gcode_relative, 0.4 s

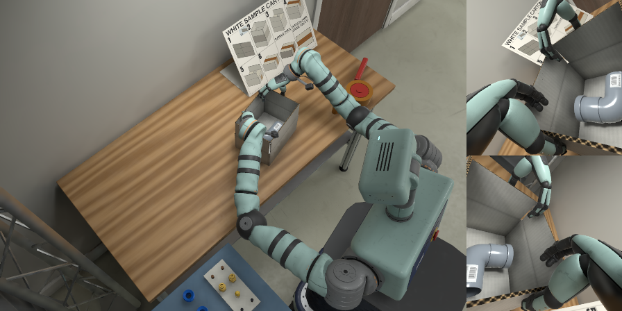R 641 -263 154, 9 11 -99, 67 72 15, 56, tips 9 3 104, 18 71 105, 3 71 105. L 638 -106 154, 11 -11 -99, -72 68 -15, 55, tips 9 -3 104, 18 -71 105, 3 -71 106. Base. Camera 162 575 1419, 31 -38 -87, -81 -58 -4

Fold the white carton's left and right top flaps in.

T1 G91 G1 X-4.8 Y8.9 Z1.5 A3.2 B-2.8 C4.7 S15.0
T1 M100 (thumb) -0.1 26.7 -5.6
T1 M100 (index) -1.0 -19.7 -3.0
T1 M100 (middle) 0.0 -10.7 -2.0
T2 G91 G1 X-4.1 Y-8.5 Z1.5 A-2.6 B-3.1 C-5.1 S26.7
T2 M100 (thumb) -0.9 -18.3 -2.0
T2 M100 (index) 0.1 13.1 -1.0
T2 M100 (middle) 0.0 7.7 -1.0
